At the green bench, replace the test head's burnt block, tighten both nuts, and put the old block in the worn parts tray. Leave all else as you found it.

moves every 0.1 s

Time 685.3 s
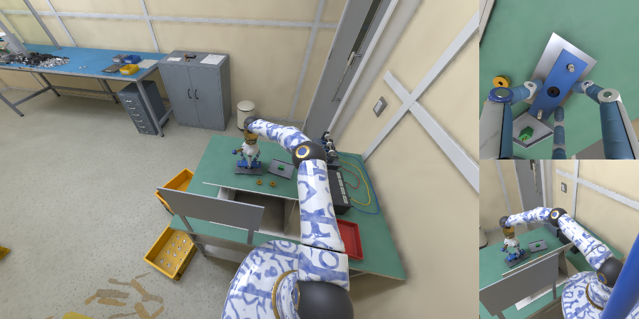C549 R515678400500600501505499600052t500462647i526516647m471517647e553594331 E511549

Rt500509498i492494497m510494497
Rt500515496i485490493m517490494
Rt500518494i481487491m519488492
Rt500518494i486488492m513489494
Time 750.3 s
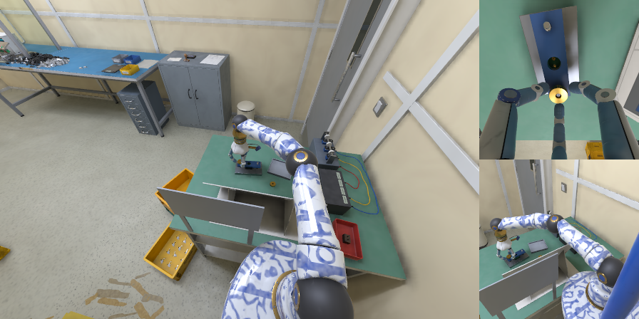C549 R502675399500600499442499418038t500473646i523513647m477514647e551603334 E511549

R500499500500444500500e501506501
R500500500500446500500
R500501500500455500500
R500500500500467500500
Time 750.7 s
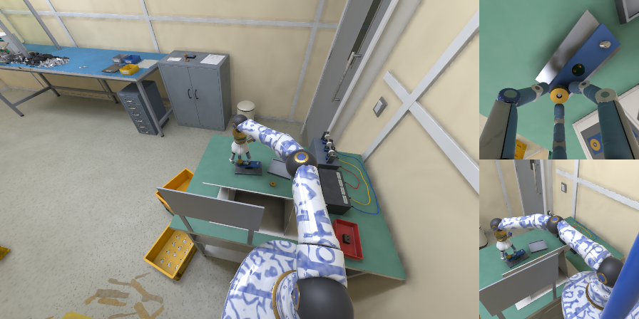C549 R501675399500600499515499401038t500473646i523513647m477514647e551605334 E511549

R500499500500480500500
R500499500500490500500
R500499500500496500500
hold
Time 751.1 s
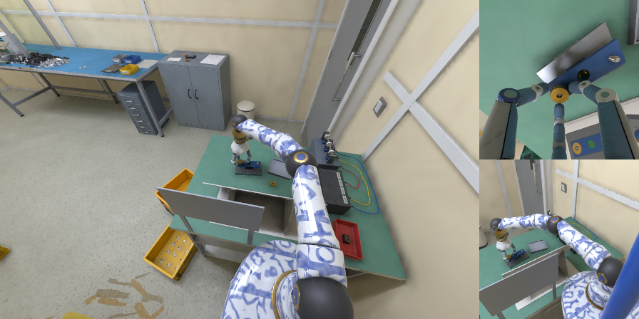C549 R501675398500600499535499406038t500473646i523513647m477514647e551605334 E511549

hold
R501500500t500502500i497499500m502498500
R501500500500502501500t500504500i495498500m504497500
R501500500500505501500t500504500
R501499500500507500500t500504500i495497500m504498500
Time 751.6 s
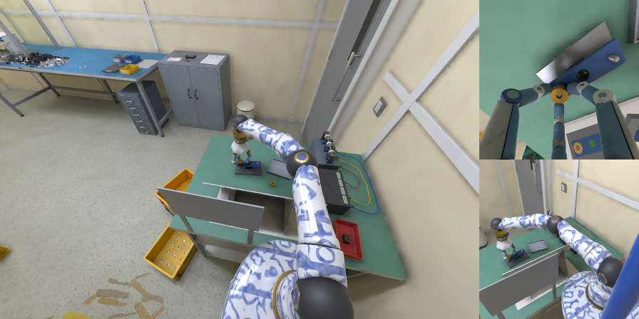C549 R501675399499600499532499405030t500477646i520511647m480512647e551605334 E511549

R500499499500512499500t500504500i495497500m504498500
R500500499500519500500t500504500i495497500m504498500
R500500500500530500500t500501500i498499499m501499500e502502499
R500500500500539500500t500505498i491496496m506495497
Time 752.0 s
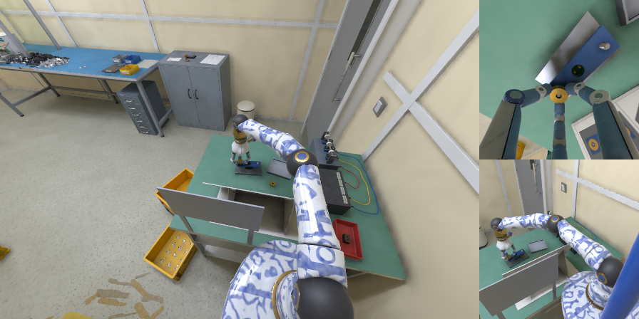C549 R501674399500600499503499400026t500479647i518509648m482511647e551605334 E511549

R500500500500547500500t500510495i486493492m512491493
R500500500500553500500t500513493i482491490m516489490
R500500500500556500500t500512494e498496500
R500499500500557500500i483493492
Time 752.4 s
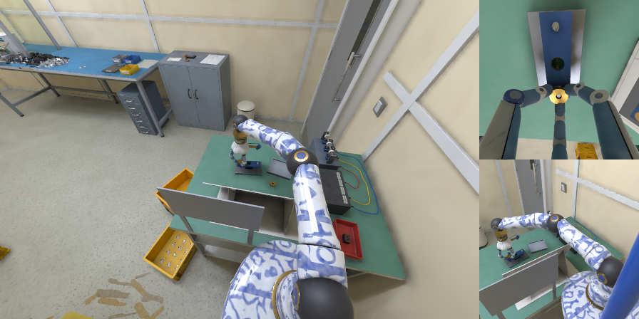C549 R502675399499600500433499425023t500480646i517508646m484511646e551603334 E511549

R500499500500557500500i483493491m514488492e498497500
R500499500500557500500
R501499500500557500500
R501499500500557500500e498496500
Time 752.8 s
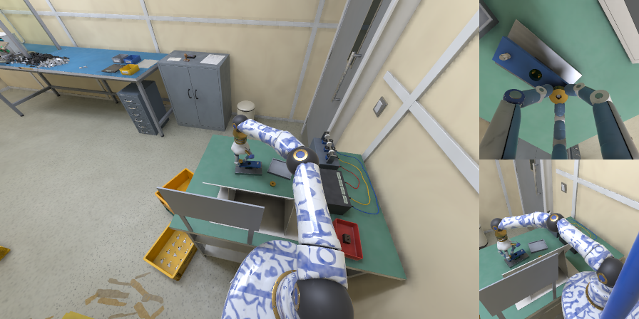C549 R503675399499600501400499501023t500480646i516509646m483511646e550600333 E511549

R501499500500557500500
R501499500500557500500
R500499501500557500500e496496499
R501499501500557500500
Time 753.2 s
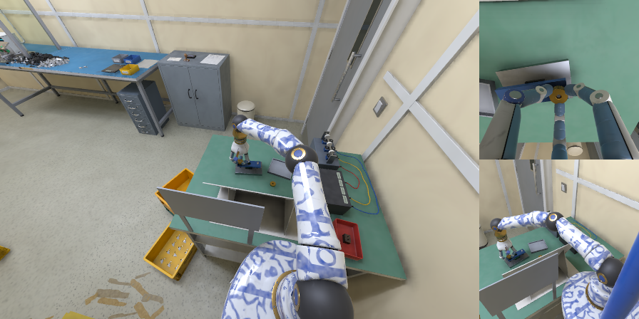C549 R503675398500600501434499575023t500480646i516509646m483511646e549599333 E511549

R501499500500557500500
R501499500500557500500e498495499
R501499499500557500500i483493492m514487491
R501499499500557501500
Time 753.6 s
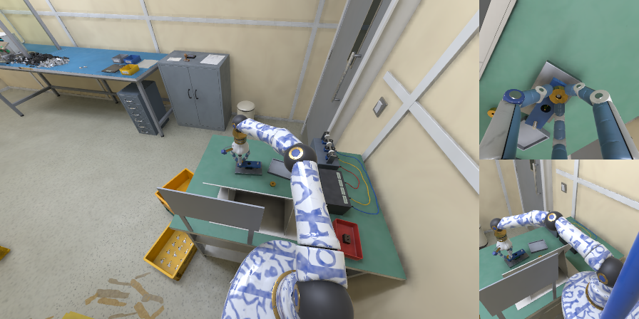C549 R503675398501600501513499599023t500480646i516509646m483511646e547597332 E511549

R501499499500557500500
R501499499500557500500e498496499
R500499499500557500500
R500499499500557500500
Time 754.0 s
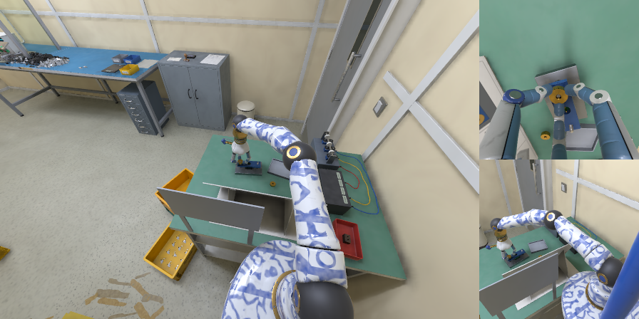C549 R502675398501600500583499555023t500480646i516509646m483510646e546594332 E511549

R500499499500557500500
R500499499500557500500e496494498
R500499498500557500500
R500499498500553500500
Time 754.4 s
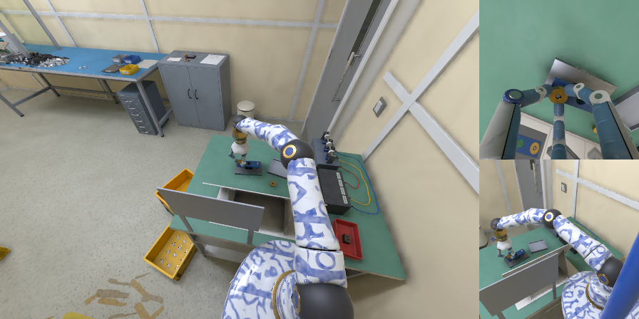C549 R502675398501600500596499474023t500480646i516509646m483510646e543592331 E511549

R499499499500533500500
R499499499500512500500
hold
hold
